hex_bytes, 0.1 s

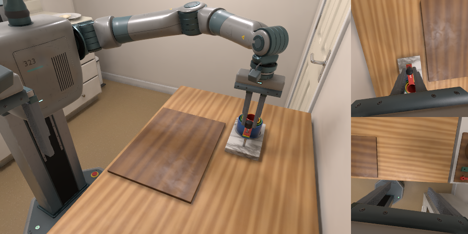R -278 312 269, 0 100 0, -48 0 -87, 128. L 244 442 601, 0 100 0, -91 0 41, 22. Camera 568, 1 58 82, 100 -1 0

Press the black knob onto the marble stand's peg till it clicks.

8008008008008008000007FC7F5828800800800FF6
